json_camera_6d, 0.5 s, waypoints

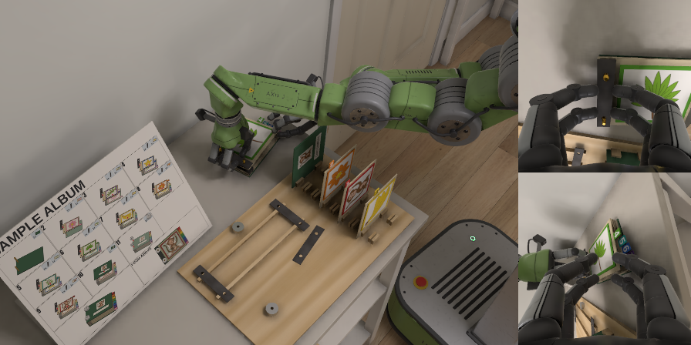R 47 -120 1559, -87 38 31, 42 24 88, 20, tips 19 -17 146, 18 19 147, -18 17 146, -18 -17 146. L -66 -35 1529, 3 60 80, 52 -69 50, 16, tips 18 16 130, 18 -15 130, -18 -16 130, -18 16 130. Base. Camera 1236, -1 -59 -80
{"right": {"position": [0.047, -0.120, 1.559], "rotation": [-0.258, -0.892, 0.371, 0.416, 0.244, 0.876], "gripper": 0.020, "thumb": [0.019, -0.017, 0.146], "index": [0.018, 0.019, 0.147], "middle": [-0.018, 0.017, 0.146], "ring": [-0.018, -0.017, 0.146]}, "left": {"position": [-0.066, -0.035, 1.529], "rotation": [-0.857, -0.398, 0.329, 0.515, -0.695, 0.502], "gripper": 0.016, "thumb": [0.018, 0.016, 0.130], "index": [0.018, -0.015, 0.130], "middle": [-0.018, -0.016, 0.130], "ring": [-0.018, 0.016, 0.130]}, "base": [0.000, 0.000, 0.000]}

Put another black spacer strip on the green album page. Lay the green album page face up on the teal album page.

{"right": {"position": [0.096, -0.138, 1.535], "rotation": [-0.380, -0.895, 0.234, 0.344, 0.098, 0.934], "gripper": 0.009, "thumb": [0.019, -0.013, 0.146], "index": [0.018, 0.012, 0.147], "middle": [-0.018, 0.012, 0.146], "ring": [-0.018, -0.013, 0.146]}, "left": {"position": [-0.065, -0.030, 1.535], "rotation": [-0.855, -0.410, 0.319, 0.519, -0.696, 0.497], "gripper": 0.017, "thumb": [0.018, 0.017, 0.130], "index": [0.018, -0.016, 0.130], "middle": [-0.018, -0.017, 0.130], "ring": [-0.018, 0.017, 0.130]}, "base": [0.000, 0.000, 0.000]}
